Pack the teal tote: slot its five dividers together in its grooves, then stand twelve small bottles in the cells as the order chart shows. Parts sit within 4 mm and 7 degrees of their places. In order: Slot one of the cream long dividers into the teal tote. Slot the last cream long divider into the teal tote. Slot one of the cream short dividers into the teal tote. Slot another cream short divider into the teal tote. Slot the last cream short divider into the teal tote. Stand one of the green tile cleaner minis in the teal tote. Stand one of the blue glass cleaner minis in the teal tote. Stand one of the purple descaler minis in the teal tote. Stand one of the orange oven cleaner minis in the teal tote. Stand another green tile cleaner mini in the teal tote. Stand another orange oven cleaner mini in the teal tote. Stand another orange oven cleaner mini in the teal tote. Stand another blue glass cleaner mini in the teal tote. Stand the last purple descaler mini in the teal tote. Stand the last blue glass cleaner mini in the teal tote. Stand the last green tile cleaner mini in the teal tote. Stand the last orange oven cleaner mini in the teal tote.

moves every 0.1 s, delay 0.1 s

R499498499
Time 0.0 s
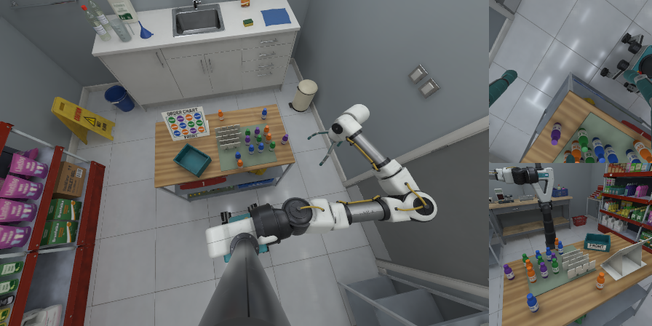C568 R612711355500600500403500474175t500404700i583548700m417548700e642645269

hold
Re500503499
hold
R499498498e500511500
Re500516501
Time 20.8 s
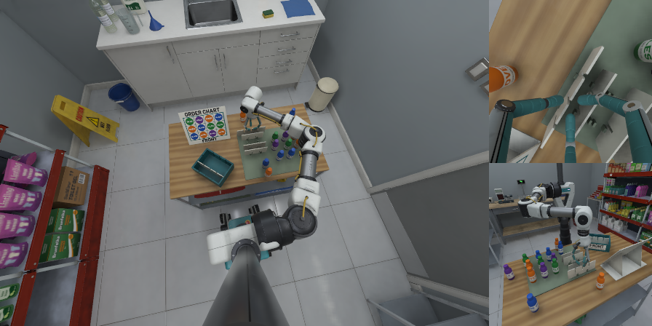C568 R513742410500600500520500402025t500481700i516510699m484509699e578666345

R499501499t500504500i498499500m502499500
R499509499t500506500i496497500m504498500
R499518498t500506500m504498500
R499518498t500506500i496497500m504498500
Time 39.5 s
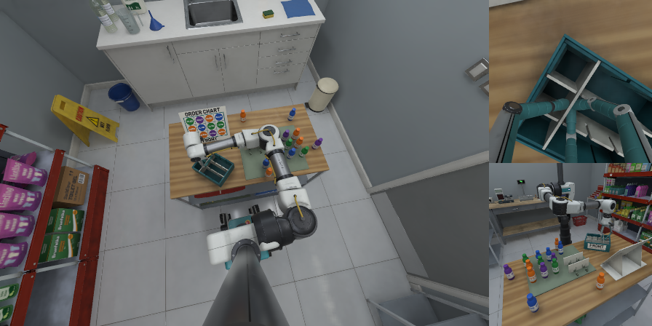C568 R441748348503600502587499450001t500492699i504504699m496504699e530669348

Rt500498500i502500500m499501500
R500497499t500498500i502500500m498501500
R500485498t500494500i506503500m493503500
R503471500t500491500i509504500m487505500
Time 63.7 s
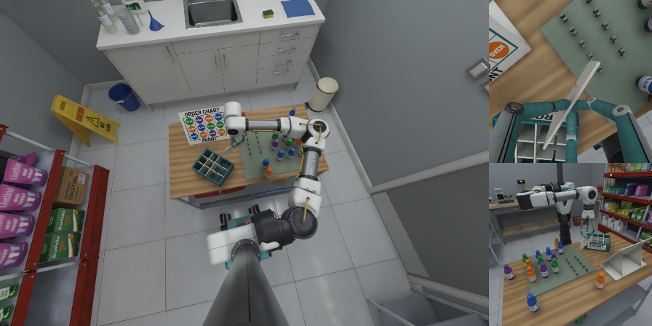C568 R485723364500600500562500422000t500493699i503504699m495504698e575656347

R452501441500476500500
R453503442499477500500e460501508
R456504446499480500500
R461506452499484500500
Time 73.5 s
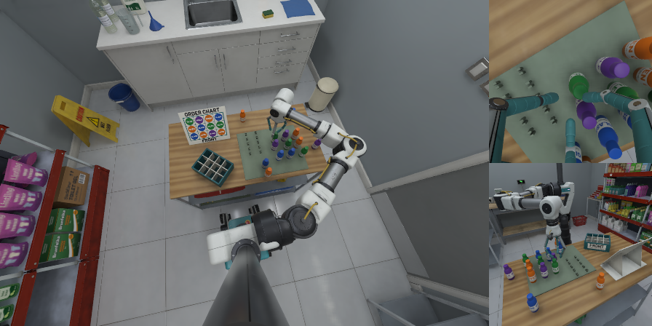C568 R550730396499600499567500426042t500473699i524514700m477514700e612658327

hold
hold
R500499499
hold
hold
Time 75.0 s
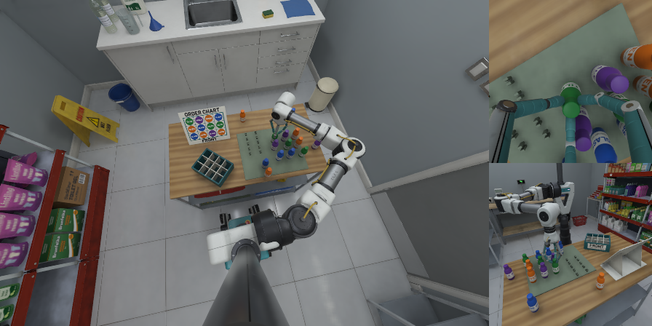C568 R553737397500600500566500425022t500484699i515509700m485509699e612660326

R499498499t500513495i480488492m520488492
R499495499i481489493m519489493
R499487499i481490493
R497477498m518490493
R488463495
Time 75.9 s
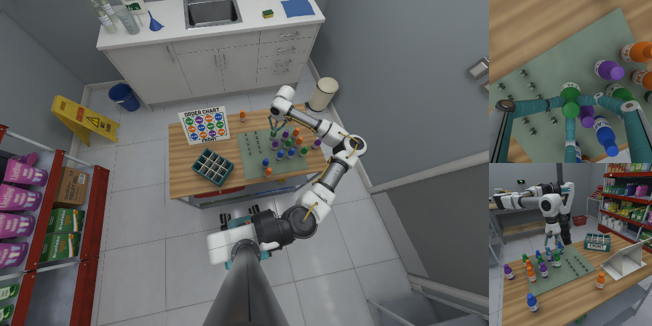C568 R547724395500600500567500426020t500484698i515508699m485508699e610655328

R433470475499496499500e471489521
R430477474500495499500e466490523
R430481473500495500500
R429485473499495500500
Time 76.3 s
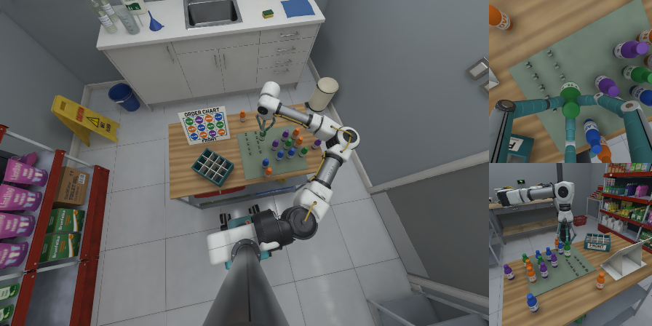C568 R527714387501600500570499429020t500484698i515508699m485508699e601651335

R429487473499495500500
R428489473499495500500e453495522
R428491472500495500500e451494520
R428492472500494500500e449494518
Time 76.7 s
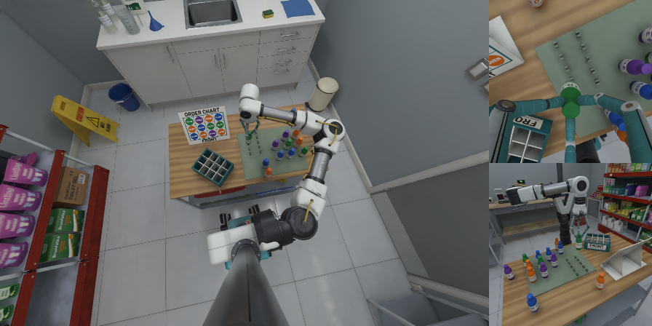C568 R502709377501600499575498433020t500484698i515508699m485508699e582648344

R428494472500494500500e446495516
R428495472499494500500e441494514
R428496472499495500500e440495511
R428496472500495500500e438496508
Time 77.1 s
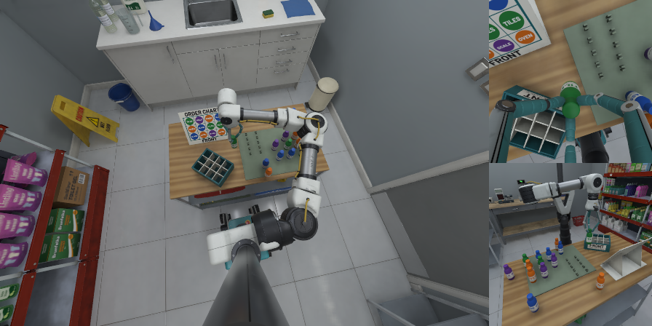C568 R479708369502600499579498438020t500484698i515508699m485508699e563646349

R428497472500495500500e436498505
R428498473500495500500e436497501
R429499473500495501500
R433498474500496501500
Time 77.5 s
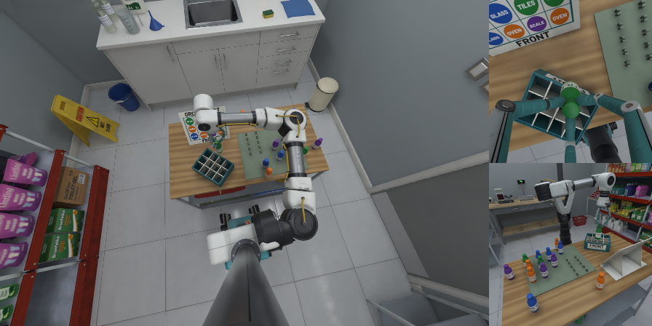C568 R459707361503600498582497442020t500484698i515508699m485508699e548645350

R440499476500497501500
R452499481500498500500
R465499486
R479498491i481491493m519490493
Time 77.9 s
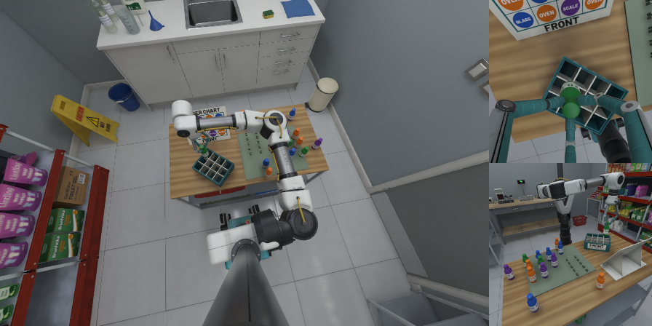C568 R439708353503600498584497446020t500484698i515508699m485508699e527645347

hold
hold
hold
hold
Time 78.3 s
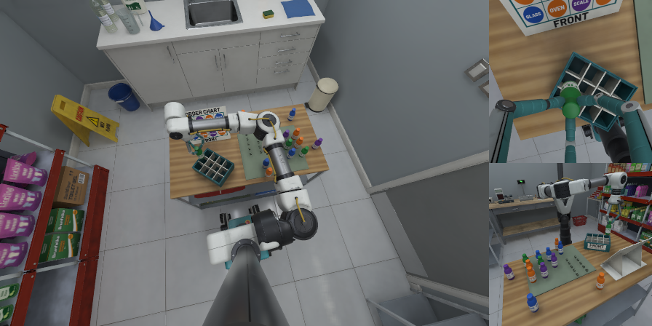C568 R435708352503600498584497446020t500484698i514508699m485508699e525645347

R500507499500500501500
R500517500
R501533500e505518503
R501544500500500501500e505523503
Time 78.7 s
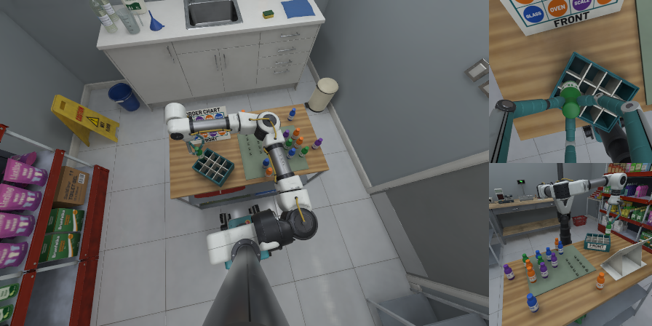C568 R435711352502600498584498446020t500484698i514508699m485508699e525648347

R501552499e504527502
R500551499e502528501
R499546498e500525500
R499539498
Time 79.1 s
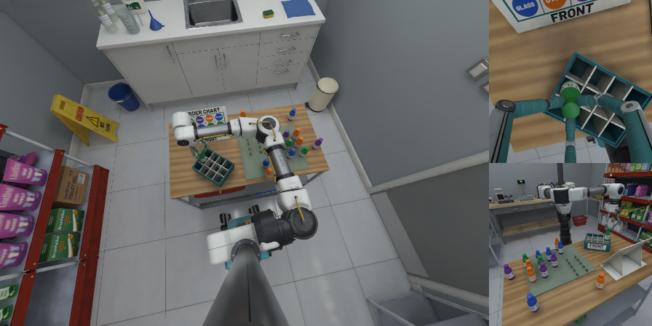C568 R435727352501600498584498446020t500484698i514508699m485508699e526656347

R499529499500500500500
R499520499
R500511499
hold
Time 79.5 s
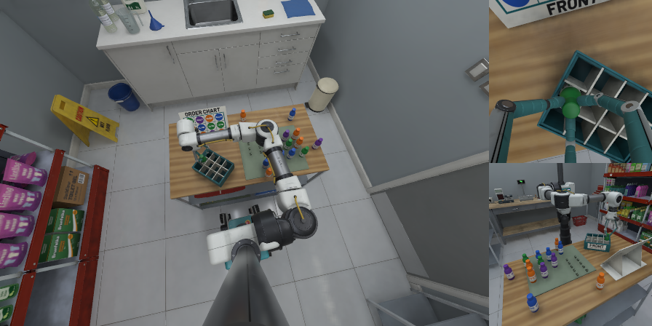C568 R435736352501600498584498446020t500485698i514508699m485508699e526660347

hold
hold
hold
R499500498t500506499i490495497m510495497
R499501498t500501500i500500501m500500501
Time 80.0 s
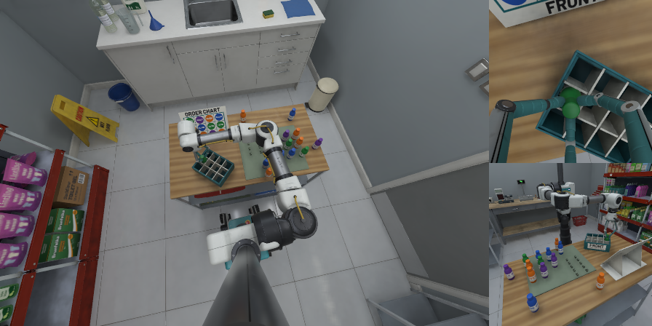C568 R435737352501600498584498446020t500484698i514509699m485509699e526661347

Rt500499500i501500500m499500500
Rt500498500i501501500m499501500
R499499499t500498499i501501499m499501499
R500496499t500497499i502501499m498501499
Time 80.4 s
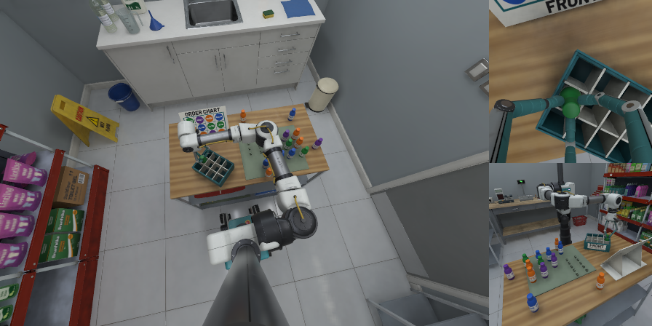C568 R435738352501600498584498446024t500482699i516510700m483510700e526661347

R502485499t500492500i507504499m493504499
R509474499t500492501i507504500
R527471498500501500500m495503500
R548476496500502500500e550487508
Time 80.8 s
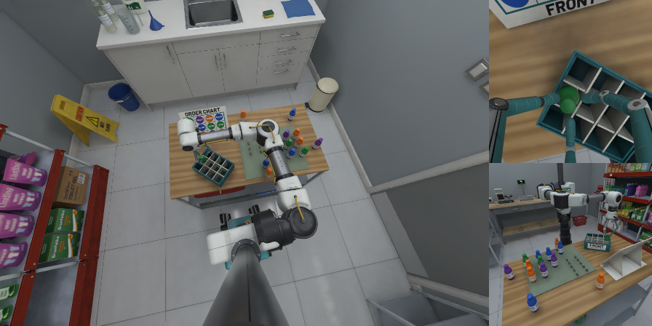C568 R438732352501600498584498446040t500474699i523514699m476514699e530658348

R564485496500503500500e564491508
R572491495500504500500
R574495494500504500500
R574497494500504499500
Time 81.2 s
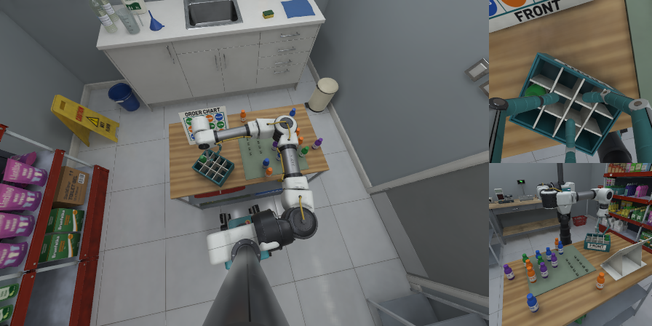C568 R457728352500600498582499443041t500473699i523514699m476514699e545656350

R574498494500504499500
R574499494500504499500e574499486
R574500494500504499500e575498481
R574500494500504499500
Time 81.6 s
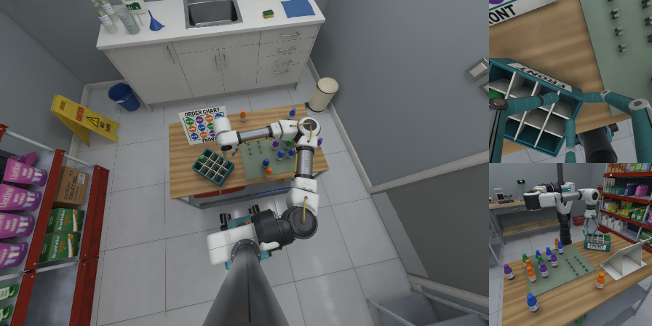C568 R480728350500600499580499439041t500473699i523514699m476514699e569656348

R573500494500504499500
R573499494500504499500
R574500495501504500500
R574500495501504500500
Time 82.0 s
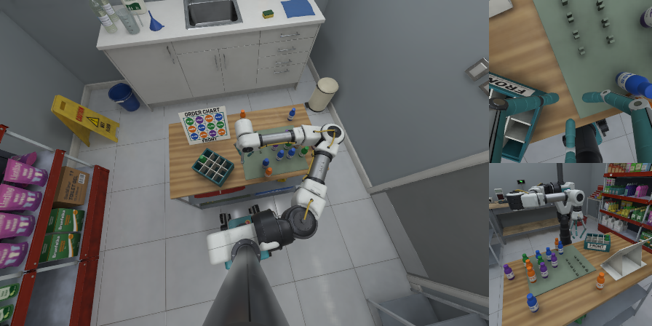C568 R507728349500600499576500435041t500473699i523514699m476514699e598656337

R572502495501504499500
R567503494500503499500
R555505495
R540505496
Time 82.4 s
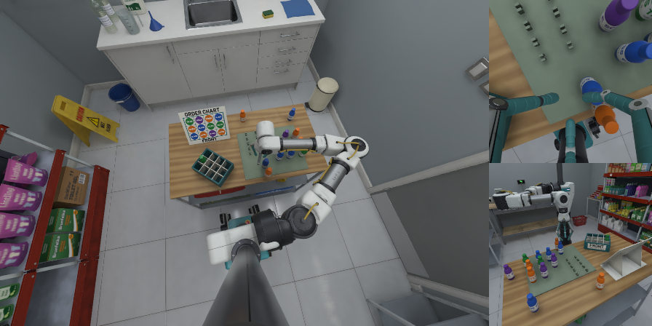C568 R529730349499600500574500433041t500473699i523514699m476514699e617657322

R523504497500501499500
hold
hold
hold
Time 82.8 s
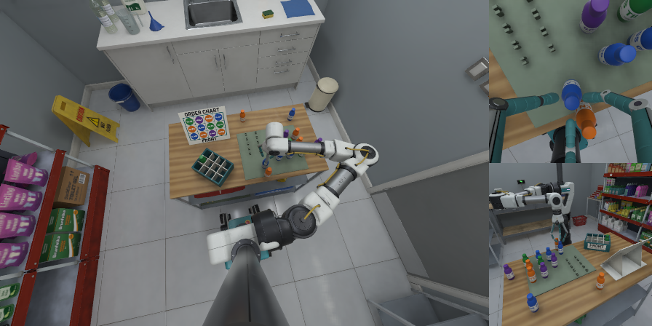C568 R535731348500600500573500432041t500473699i523514699m476514699e621658318

hold
R499509499t500502500i498499500m501499500e502500498
R499517498t500504500i496498500m503498500
R499520498
R499515498t500504500i496498500m503498500
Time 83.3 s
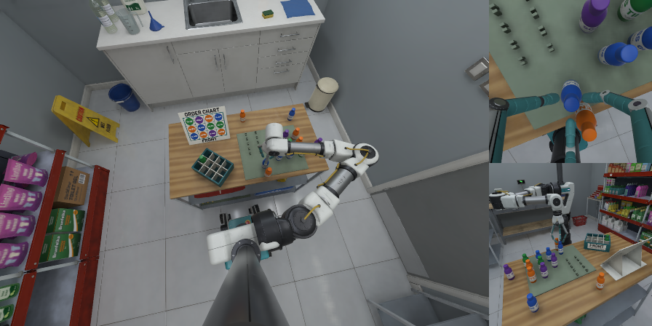C568 R535733348500600500573500432038t500475699i522513699m477513699e621657318

R499508499t500504500i497498500m503498500
Ri497498500m503498500
Rt500504500i497498500m503498500
Rt500504500i497498500m503498500
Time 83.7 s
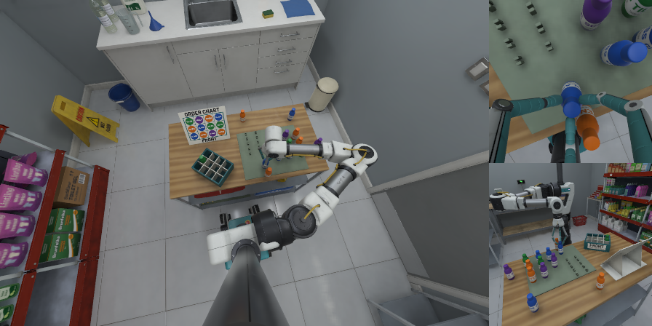C568 R535737348500600500573500432027t500480699i517510699m482510699e621659318

Ri496498500m503499500
Rt500504500i501500500m503499500
Rt500501499i497498499
R499496499t500506498i491494497m509495497
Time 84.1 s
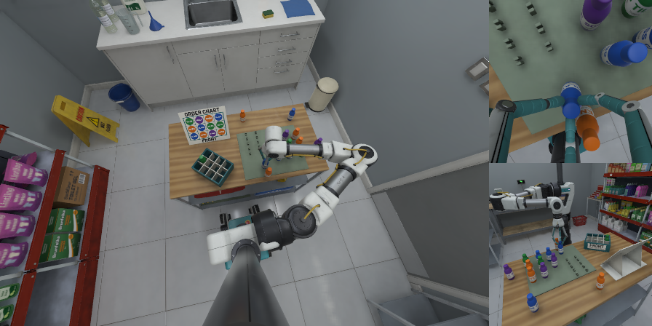C568 R535737348500600500573500432023t500484699i516510700m483510699e621659318

R499489499t500508497i486492495m511493496
R497479499i488493496
R491464498
R481453498
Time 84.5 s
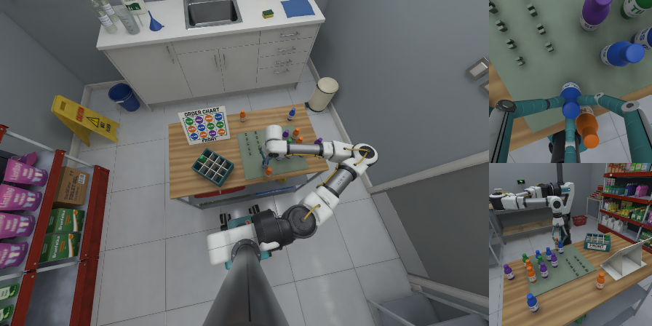C568 R535734348500600500573500432021t500484699i515509699m484508699e620657318

R466449497t500509497i487493495m513493495
R452452496t500511497i485492495m514492495e466477533
R441459496t500512496i484490494m516491494
R434466495
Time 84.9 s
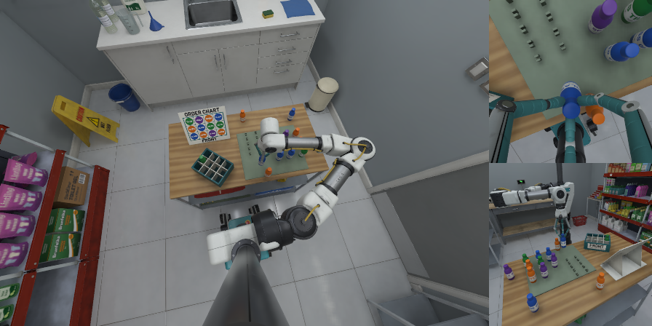C568 R524719347500600500573500432020t500485698i514509699m484508699e610650328

R430474495499500500500
R429479495
R428484495e435487532
R427486495500500500500
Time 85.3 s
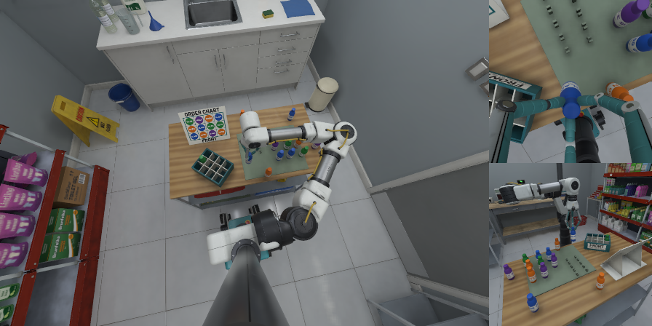C568 R502711346501600499573499432020t500485698i515509699m485508699e589646341

R426489494500500500500
R426492494
R426493495500500500500e429493515
R426494495500500500500e430493511
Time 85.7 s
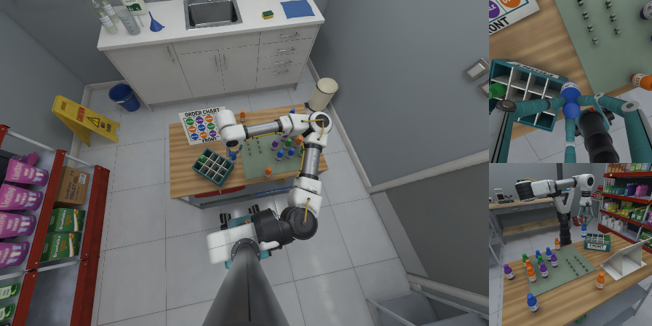C568 R482709345501600499573498432020t500485698i515509699m485508699e572645348

R426495494e431493506
R427496494500500500500
R427496495500500500500
R428499494
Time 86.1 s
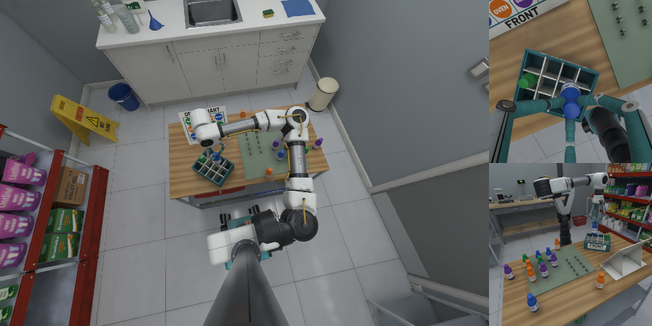C568 R456706343502600498573497432020t500485698i515509699m485508699e542640348

R432500495
R439500496e442499488
R453501496
R466502497
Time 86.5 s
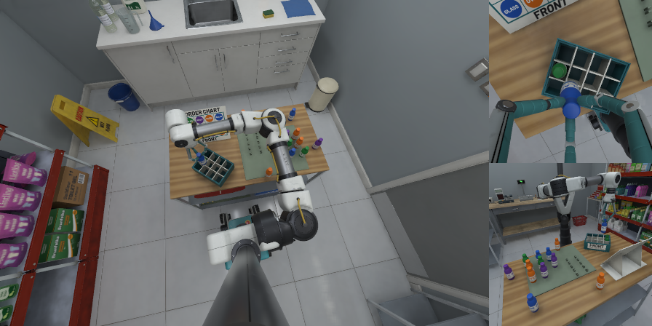C568 R435706341503600498573496432020t500485698i515509699m485508699e523640345

R481502497
R491501498
hold
hold
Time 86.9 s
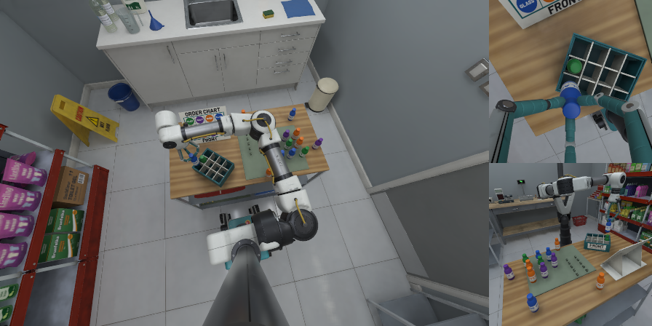C568 R429707341502600498573497432020t500485698i515509699m485508699e519641344

hold
hold
R500507500499500500500
R500517500
